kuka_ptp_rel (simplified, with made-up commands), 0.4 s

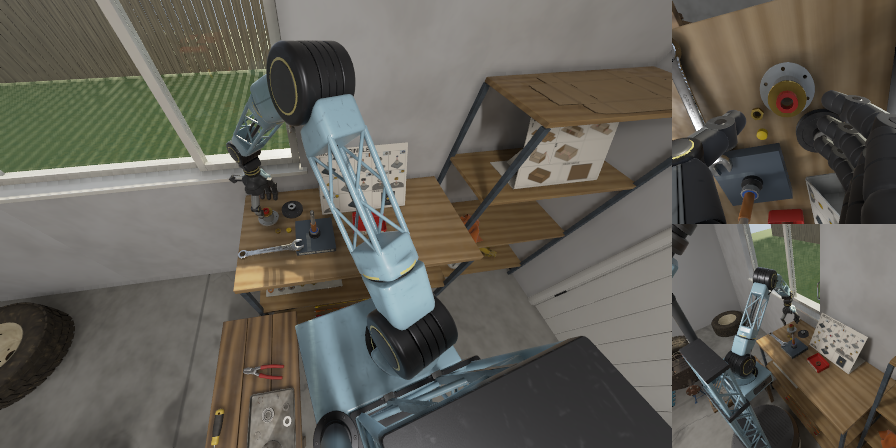R joints -11 42 13 94 -13 46 56, 732 256 126, 0 0 -100, 90 -44 0, 82, tips 0 -56 176, 30 49 178, 0 49 179, -30 50 178. Torso joints 531. Camera 11 179 854, 57 -20 -80, -33 -94 0

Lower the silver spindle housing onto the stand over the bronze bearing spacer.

PTP_REL {A1 -0.47, A2 0.93, A3 -0.08, A4 -1.74, A5 0.04, A6 1.22, A7 0.17}
GRIP(75.6)
SET_thumb({thumb_x 0.0, thumb_y 0.0, thumb_z 0.1})
SET_index({index_x 0.0, index_y -1.8, index_z -0.2})
SET_middle({middle_x 0.0, middle_y -1.8, middle_z -0.2})
SET_ring({ring_x 0.0, ring_y -2.9, ring_z -0.2})
